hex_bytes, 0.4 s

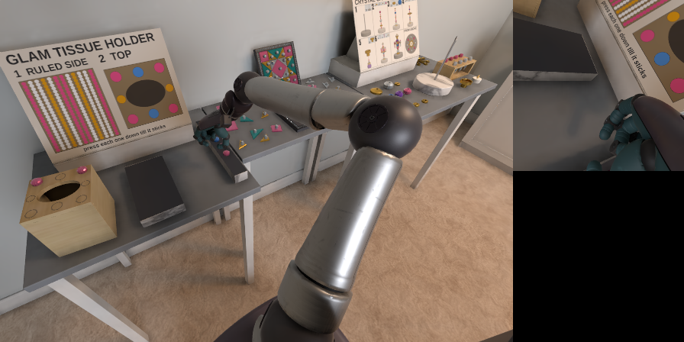R -132 503 602, -1 100 0, -96 -1 27, 14, tips 18 26 107, 17 68 108, 6 43 74, -10 40 66, -21 39 59. Base. Camera 578, 0 71 71, 100 0 0

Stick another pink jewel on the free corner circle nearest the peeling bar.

7177108E68167FE7F1D90800800800800800800800800800800800800800800800800800800
